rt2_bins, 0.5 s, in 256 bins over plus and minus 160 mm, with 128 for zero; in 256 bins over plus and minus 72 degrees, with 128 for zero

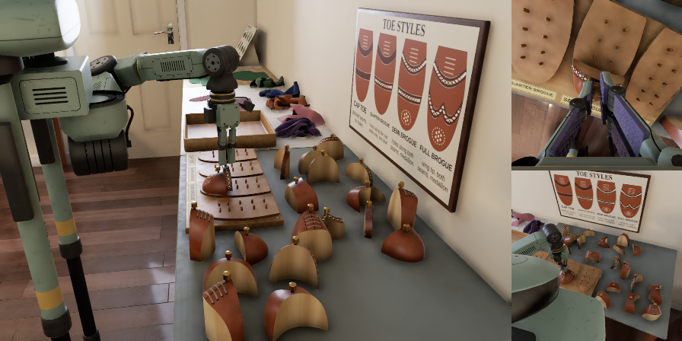R 518 125 910, 0 0 -100, 22 -98 0, 9. Base. Camera 309 -907 1312, 25 89 -39, 96 -28 -1

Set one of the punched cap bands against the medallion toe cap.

0 128 128 120 128 128 128 255 128 128 128
